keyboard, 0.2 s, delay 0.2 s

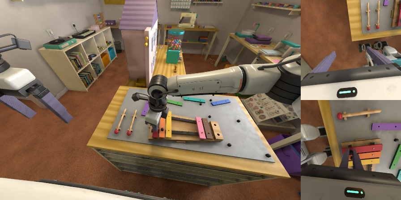R 27 460 247, 0 100 0, 39 0 92, 14. L -340 278 190, 0 100 0, 99 0 -13, 128. Base. Head 8 47. Camera 537, 0 73 69, 100 0 0

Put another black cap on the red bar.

R> f1 z15
